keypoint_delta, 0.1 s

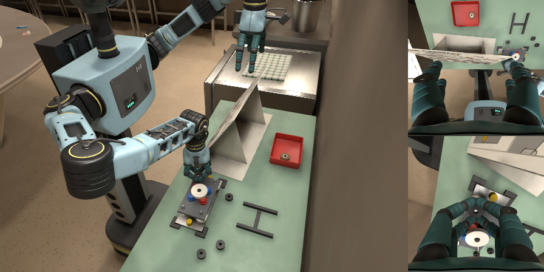R -51 667 554, 0 100 0, 100 0 4, 0, tips 19 -7 131, 19 7 130, -19 8 131, -19 -7 131. L 120 328 703, 0 100 0, -37 0 -93, 112, tips 19 66 131, 19 -66 131, -19 -66 131, -19 66 131. Base. Camera 729, -3 67 75, 100 5 0

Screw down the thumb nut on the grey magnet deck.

R500499500496501488503501513t500496501i500505501m500505501r500495501 L500500500 B500500500
